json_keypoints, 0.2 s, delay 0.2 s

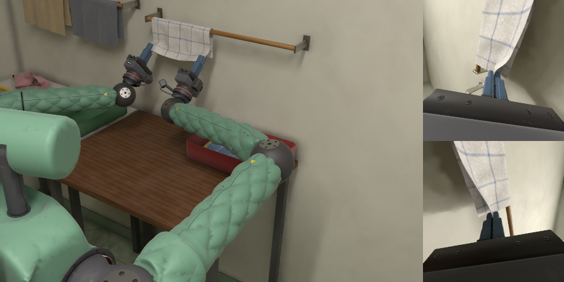R 963 212 338, 76 0 65, -65 0 76, 2. L 962 440 338, 76 0 65, 65 0 -76, 2. Camera -357 -710 903, 73 48 -48, 56 -83 2
{"right": {"points": [872.0, 211.8, 260.2, 970.5, 211.7, 329.6, 956.3, 211.7, 346.3]}, "left": {"points": [871.0, 439.8, 260.2, 969.3, 440.0, 329.9, 955.1, 440.0, 346.5]}}

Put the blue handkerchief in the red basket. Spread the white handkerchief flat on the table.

{"right": {"points": [820.6, 212.0, 304.6, 931.8, 212.0, 351.3, 920.9, 212.1, 371.5]}, "left": {"points": [821.1, 440.0, 304.7, 932.2, 440.3, 351.5, 921.3, 440.3, 371.6]}}
